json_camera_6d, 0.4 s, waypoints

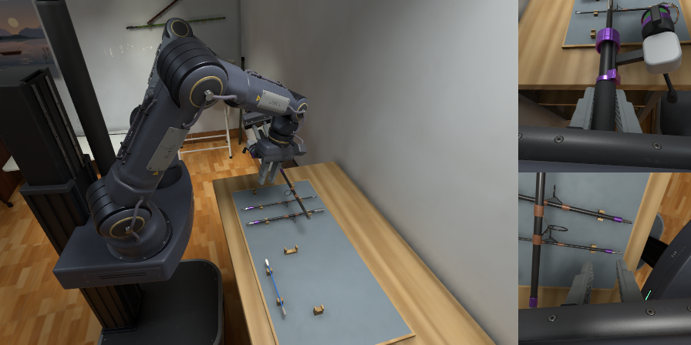R 21 19 833, -26 84 48, -79 11 -61, 28. L 22 -116 1090, 30 93 -20, -95 28 -12, 24. Base. Camera 636, 1 -81 -59
{"right": {"position": [0.021, 0.019, 0.833], "rotation": [0.564, 0.532, -0.632, -0.786, 0.109, -0.609], "gripper": 0.028}, "left": {"position": [0.022, -0.116, 1.090], "rotation": [0.055, -0.222, -0.974, -0.951, 0.284, -0.119], "gripper": 0.024}, "base": [0.000, 0.000, 0.000]}

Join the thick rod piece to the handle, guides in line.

{"right": {"position": [0.012, 0.045, 0.818], "rotation": [0.904, 0.314, -0.290, -0.405, 0.412, -0.816], "gripper": 0.028}, "left": {"position": [-0.005, -0.171, 1.165], "rotation": [0.053, -0.230, -0.972, -0.951, 0.286, -0.120], "gripper": 0.000}, "base": [0.000, 0.000, 0.000]}
